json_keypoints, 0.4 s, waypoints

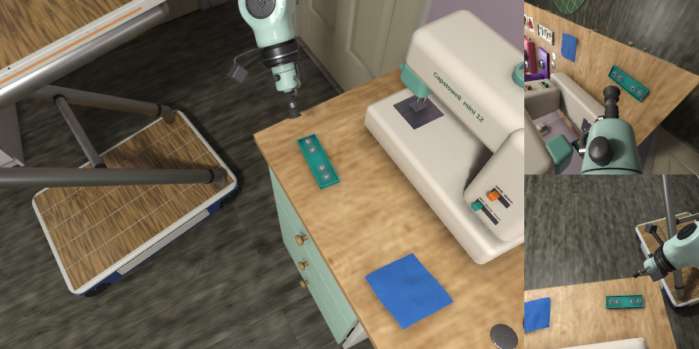R 392 -616 141, -22 -60 -77, -40 78 -48, 40. Camera 141 -964 688, 21 46 -86, 80 -59 -11
{"arm": {"points": [417.9, -544.6, 233.7, 404.2, -639.3, 155.4, 379.9, -592.8, 126.3]}}

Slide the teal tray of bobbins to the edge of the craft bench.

{"arm": {"points": [425.5, -563.3, 152.0, 429.7, -671.6, 92.5, 411.9, -632.6, 50.5]}}
